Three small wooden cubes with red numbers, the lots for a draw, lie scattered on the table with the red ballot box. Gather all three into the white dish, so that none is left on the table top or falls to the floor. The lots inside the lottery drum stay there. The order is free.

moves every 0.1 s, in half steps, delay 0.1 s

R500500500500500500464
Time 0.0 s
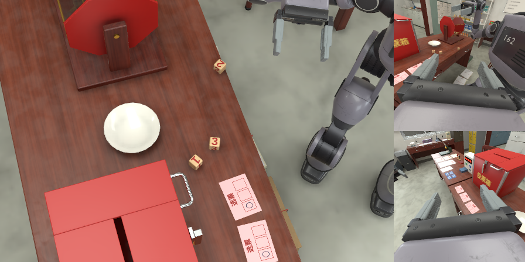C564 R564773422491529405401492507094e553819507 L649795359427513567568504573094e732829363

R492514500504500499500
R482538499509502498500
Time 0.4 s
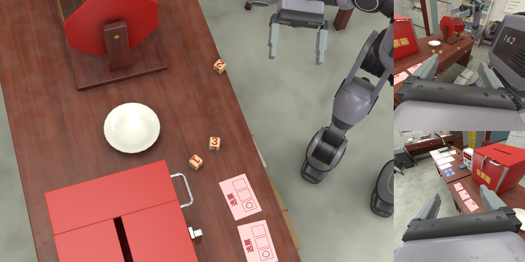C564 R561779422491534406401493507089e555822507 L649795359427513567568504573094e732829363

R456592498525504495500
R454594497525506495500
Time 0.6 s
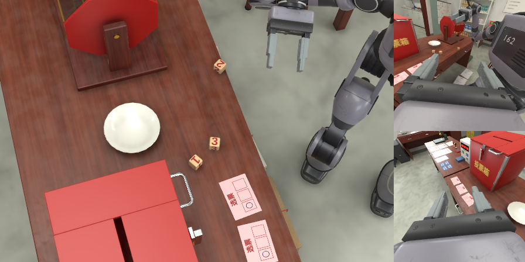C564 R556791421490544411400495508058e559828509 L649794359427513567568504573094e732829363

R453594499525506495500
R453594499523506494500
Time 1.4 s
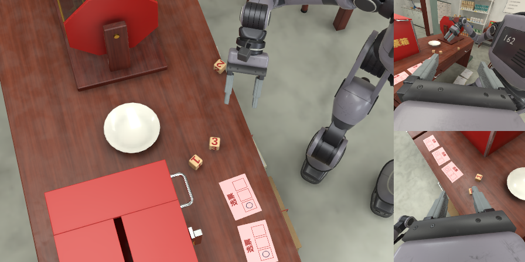C564 R535833421490574434401499514058e564831514 L649794359427513567568504573094e732829363

R457586500523504496500
R463574501519504495500
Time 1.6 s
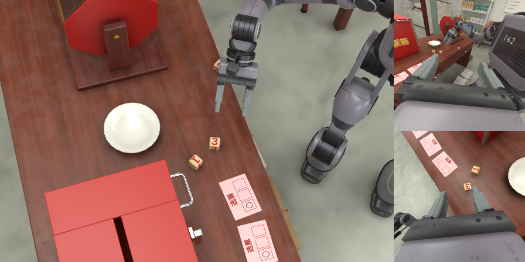C564 R531841421490579439401499515058e564830514 L649795359427513567568504573094e732829363

R473556501515504497500
R482536501510502500500
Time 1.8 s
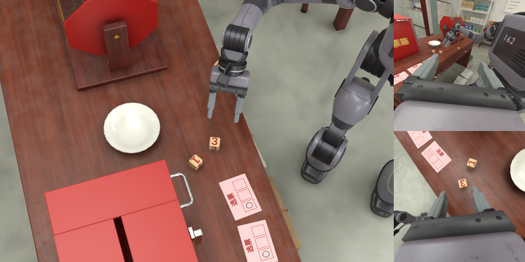C564 R528848421491583445401500517058e562829513 L649795359427513567568504573094e732829363

R490518500
R496508501502502500500
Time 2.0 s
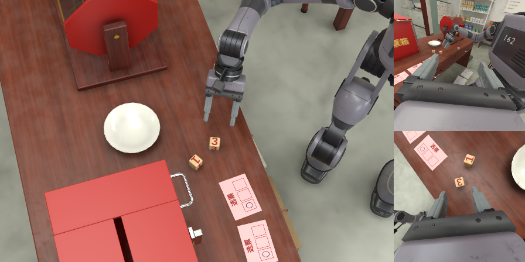C564 R526852421491585448401500517058e561828512 L649795359427513567568504573094e732829363

hold
hold
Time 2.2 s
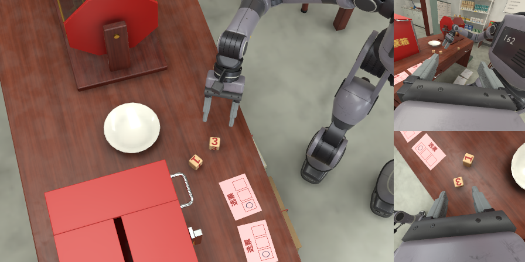C564 R526852421490585448402499518058e561828512 L649795359427513567568504573094e732829363

R501502496
R499518482500502500500
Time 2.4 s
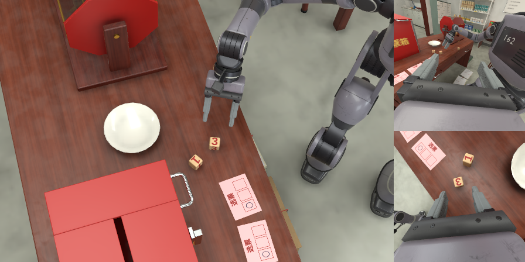C564 R526852421490585448402499518058e561828512 L649795359427513567568504573094e732829363

R496536467498504500500
R493552460498506500500
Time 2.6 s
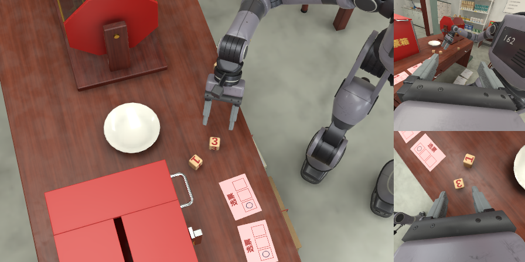C564 R525856418489585448402500519058e560829510 L649795359427513567568504573094e732829363

R493556460500506500500
R494548468
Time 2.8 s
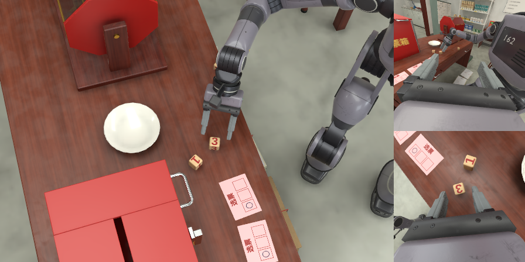C564 R525861414489585448402500521058e560830508 L649795359427513567568504573094e732829363

R495532481
R500516492
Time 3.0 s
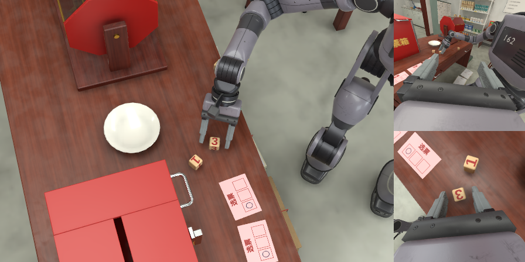C564 R524866411488585449402500522058e561832505 L649795359427513567568504573094e732829363

hold
hold
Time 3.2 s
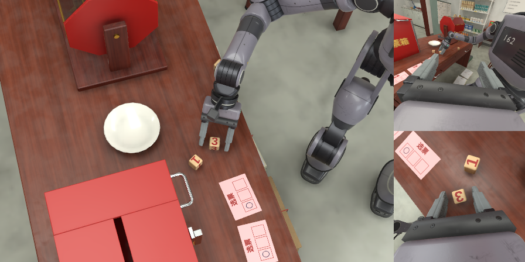C564 R524867411488585448402500522058e561833504 L649795359427513567568504573094e732829363

R500500500
R500500500500500500460
R500500500500500500460
R500500500500500500460
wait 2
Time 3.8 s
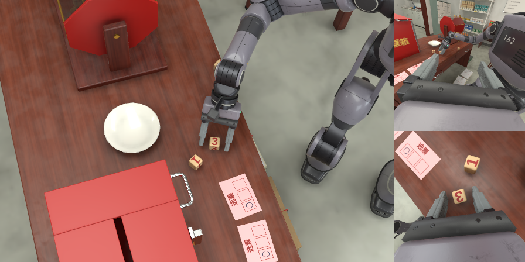C564 R524867411488585448402500522058e561833504 L649795359427513567568504573094e732829363

R500500500500500500460
R500500500500500500490
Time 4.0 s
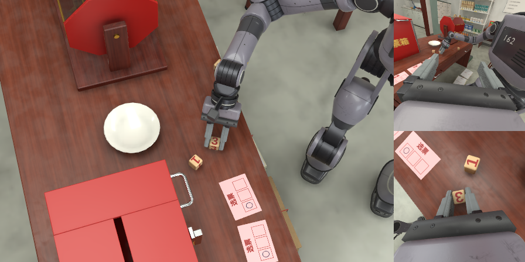C564 R524867411488585448402500522027e561833504 L649795359427513567568504573094e732829363

R500500500500500500490
R500496500500500500490
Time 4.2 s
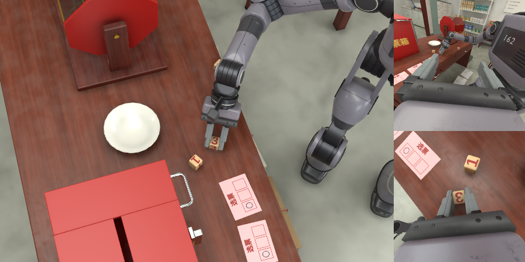C564 R524867411488585448402500522027e561833504 L649795359427513567568504573094e732829363

R499472504500504500500
R493446507500512500500
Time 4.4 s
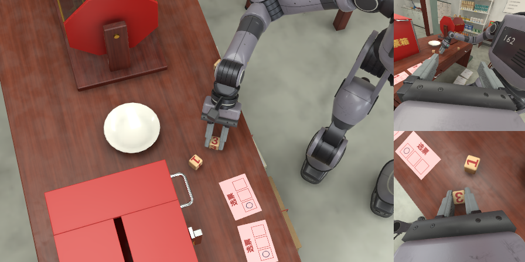C564 R524866411488585449403500522027e561833504 L649795359427513567568504573094e732829363

R470436511500522498500
R443438510500532498500
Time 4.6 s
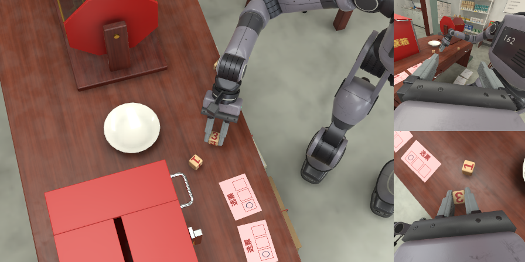C564 R523859412485585449404500528027e559831504 L649794359427513567568504573094e732829363

R419456507500536500500
R407478505500538502500e484492464
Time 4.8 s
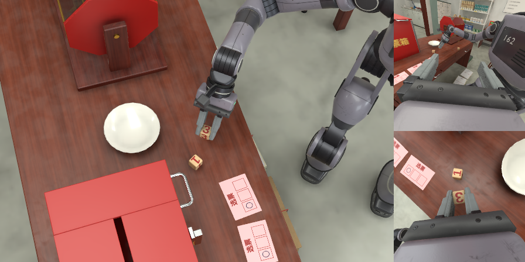C564 R515853413479585452409500540027e557828503 L649794359427513567568504573094e732829363

R400492503500538502500
R398500503500538500500
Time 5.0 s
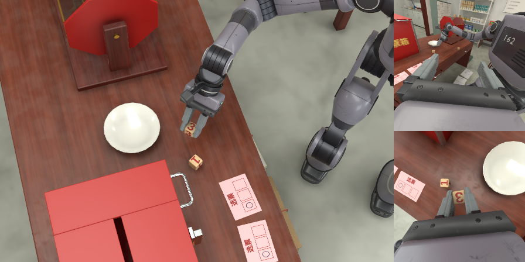C564 R502851414470585456417500556027e554827496 L649795359427513567568504573094e732830363

R398504503500536500500
R402508504500536502500
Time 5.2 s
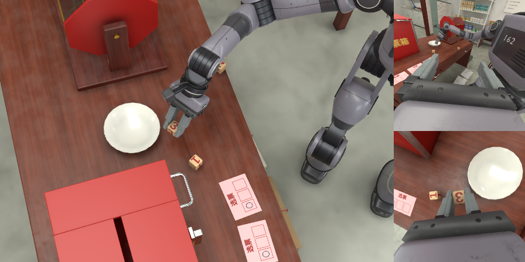C564 R493851414467585460424501565027e553826494 L649795359427513567568504573094e732829363

R408514503500536502500
R418516503500532502500
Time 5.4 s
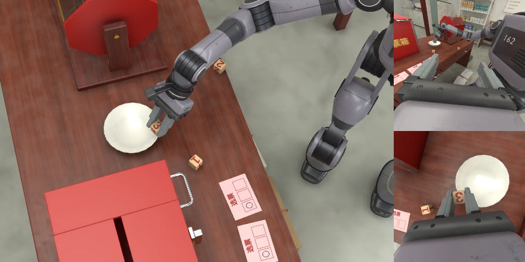C564 R480853415460585466436501577027e551824484 L649794359427513567568504573094e732829363

R439514501500522502500
R461508501500514502500
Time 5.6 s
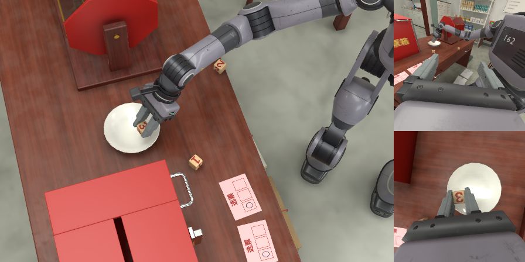C564 R473854415457585470443501582027e550822479 L649795359427513567568504573094e732829363

R482504501
hold
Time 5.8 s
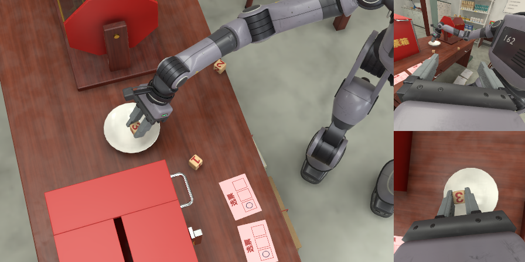C564 R471855415456585471445500584027e550821477 L649795359427513567568504573094e732829363

hold
hold
R496518499
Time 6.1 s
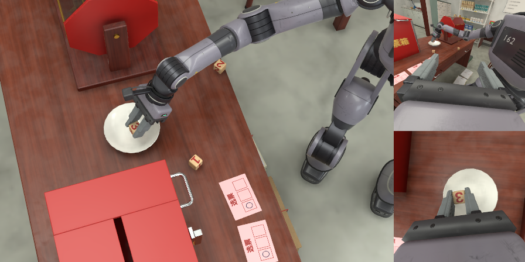C564 R471855415456585471445500584027e550821477 L649795359427513567568504573094e732829363

R492536499
R493542497
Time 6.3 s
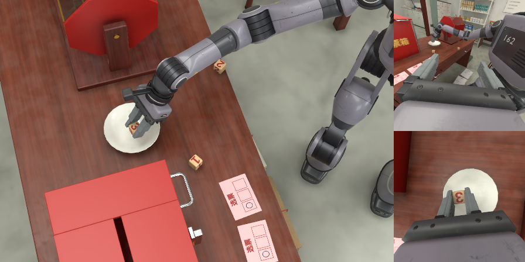C564 R471856415456585471445500584027e550822477 L649794359427513567568504573094e732829363

R493538497
R494532497
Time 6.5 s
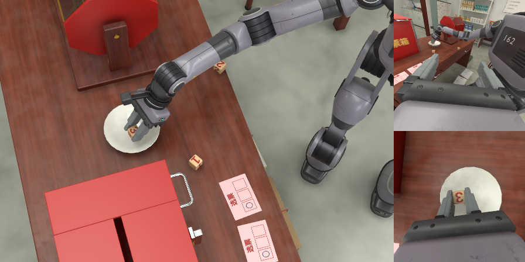C564 R470862415456585471445500584027e551823475 L649795359427513567568504573094e732829363

R498522498
R500512500
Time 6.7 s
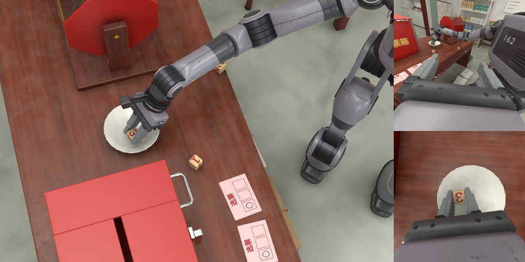C564 R469865415456585471445500584027e551823474 L649795359427513567568504573094e732829363

hold
hold
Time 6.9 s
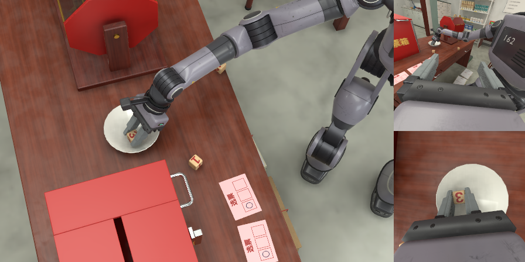C564 R469866415456585471445500584027e551823474 L649794359427513567568504573094e732829363

R500502500500502500500
hold
hold
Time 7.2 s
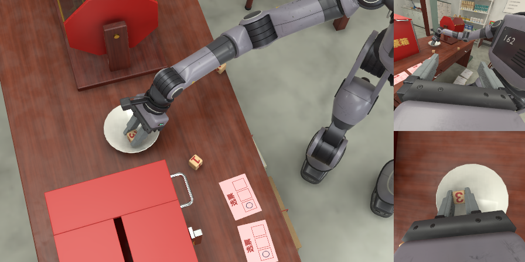C564 R469866415455585471446500584027e551823474 L649795359427513567568504573094e732829363

R500502500500500500510
R500502500500500500509
hold
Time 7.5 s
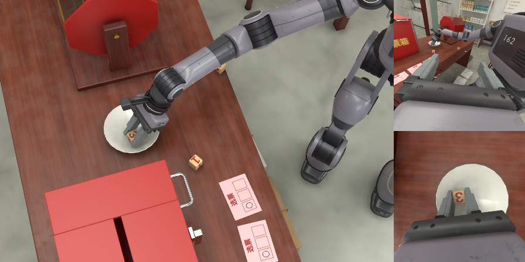C564 R469866415455585471446500584027e551823474 L649795359427513567568504573094e732829363

hold
R500498500
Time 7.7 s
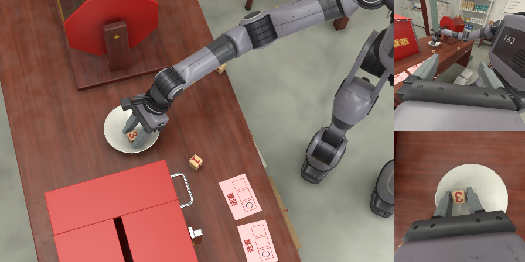C564 R469866415455585471446500584036e551823474 L649795359427513567568504573094e732829363

R506480503e501502506
R515456507500498500500e499502518
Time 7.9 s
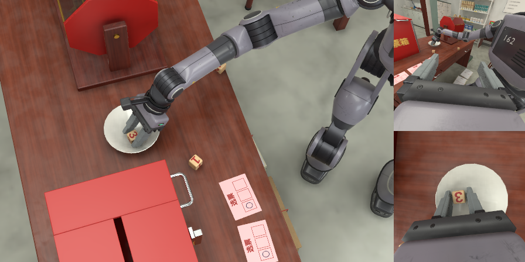C564 R469865415455585471446500584036e551824475 L649795359427513567568504573094e732829363

R533438506500494500500
R553434502500490500500
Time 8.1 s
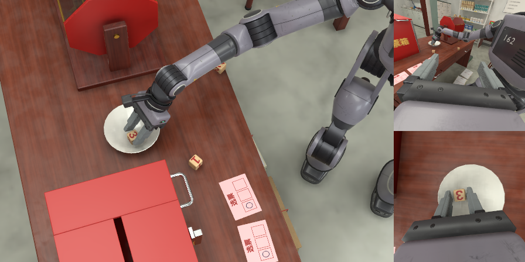C564 R471861415455585471445500584036e551824476 L649794359427513567568504573094e732829363

R572448495500486502500
R586468486498484502500
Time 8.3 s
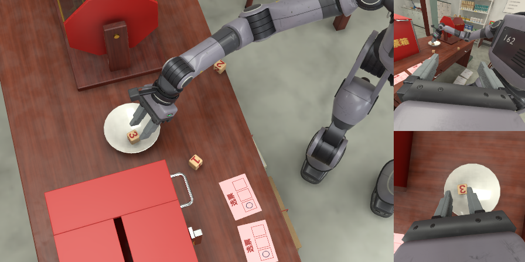C564 R476854416456584469442500582036e551824481 L649795359427513567568504573094e732829363

R593486481498484500500
R596494477498484500500e515520527
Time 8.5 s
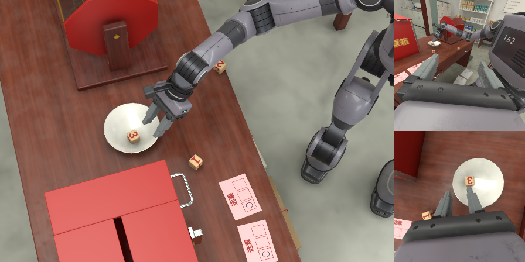C564 R485850414457584466438500578036e552825487 L649795359427513567568504573094e732829363

R598500478500484500500e516522521
R596506477500486500500e515520517
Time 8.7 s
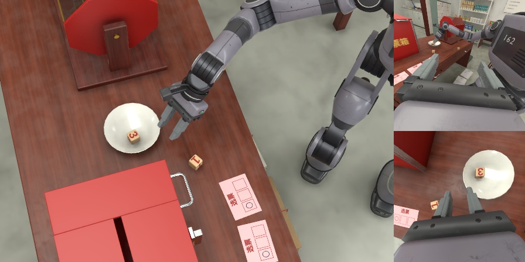C564 R496849412459583463433500574036e553827491 L649794359427513567568504573094e732829363

R583510481498486500500e514518513
R568512484498488500500
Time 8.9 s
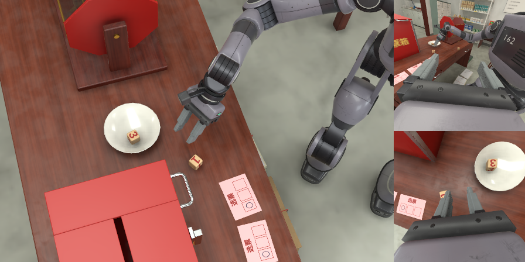C564 R508850409461583460428499570036e556830494 L649795359427513567568504573094e732829363

R547510488500492500500
R530508491500494498500
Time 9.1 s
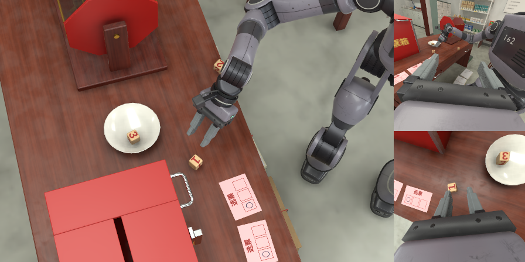C564 R515851407462583458426500567036e557832494 L649795359427513567568504573094e732829363

R515506495
hold
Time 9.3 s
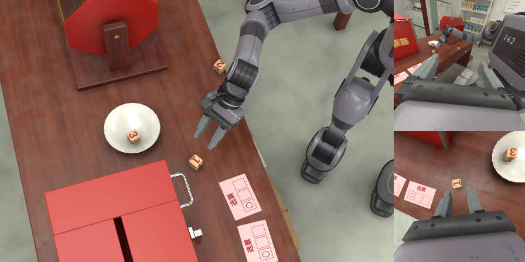C564 R517851406463583458425500566036e557832494 L649795359427513567568504573094e732829363

hold
hold
